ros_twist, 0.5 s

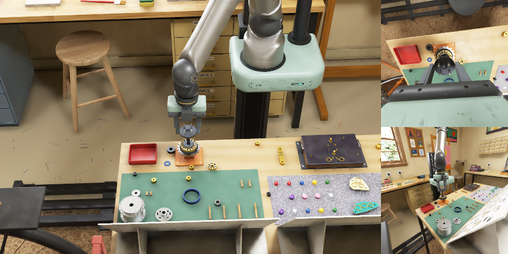R 420 -275 128, 1 -1 -100, 3 100 -1, 52. Base. Camera 1534 -255 1266, -70 -1 -71, 2 100 -3

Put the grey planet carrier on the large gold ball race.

twist: {linear: {x: 0.000, y: 0.001, z: -0.085}, angular: {x: 0.00, y: 0.00, z: 0.00}}
gripper: {position: 0.046}
cmd_vel: {linear: {x: 0.000, y: 0.000}, angular: {z: 0.000}}
